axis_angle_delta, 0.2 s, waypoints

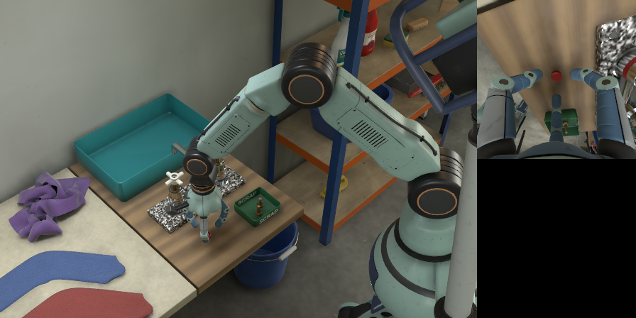R 495 9 41, -1 0 -100, 21 -98 0, 51, tips 0 -34 147, 29 16 147, -29 17 146. Base. Camera 181 983 1226, 17 -72 -68, -97 -23 0

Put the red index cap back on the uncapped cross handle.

position: 0.0 0.0 -2.0; rotation: 0.61 -0.14 0.78 0.4; gripper: 4.1; thumb: 0.0 0.5 0.0; index: -0.5 -0.3 0.0; middle: 0.4 -0.2 0.0
base: 0.1 0.0 0.0
